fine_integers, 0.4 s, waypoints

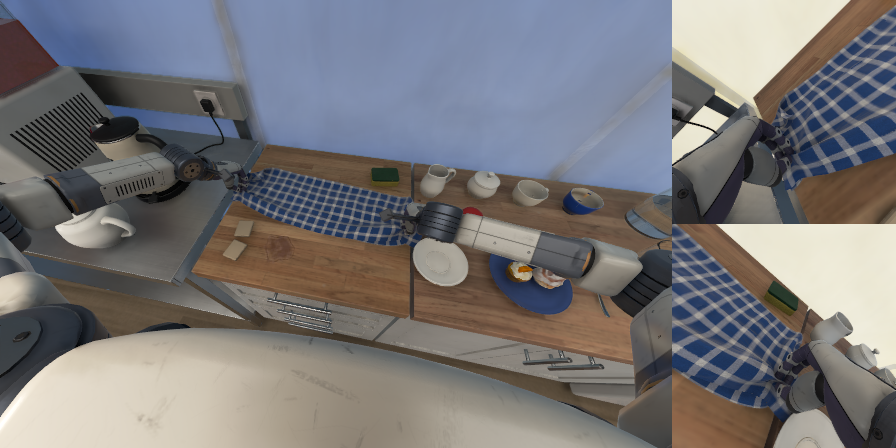R 512 -132 29, 0 0 -100, 100 -2 0, 0, tips 15 42 122, 23 57 125, 5 56 124, -10 42 56, -22 42 51. L 580 425 27, 0 0 -100, -99 16 0, 0, tips 17 -46 120, 24 -58 124, 6 -55 123, -10 -43 56, -22 -42 51. Base. Camera 122 13 589, 55 10 -83, 17 -98 0
51153,-13165,2863,-22397,-22002,-13,0,1541,4160,12163,2333,5684,12490,485,5622,12393,-984,4224,5618,-2197,4184,5102,57998,42532,2745,-20321,23958,11,0,1651,-4643,12023,2410,-5788,12436,588,-5468,12303,-1008,-4269,5578,-2218,-4169,5093,0,0,0

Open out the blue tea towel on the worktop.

51764,-13254,7524,-22412,-21995,-18,0,1917,6670,10992,2022,4183,11882,535,4203,11731,-1071,4296,5557,-2144,4131,5110,58651,42591,7340,-20190,24114,69,0,1849,-6557,11028,2060,-4368,11952,512,-4355,11783,-1024,-4290,5556,-2190,-4166,5086,-3,21,0
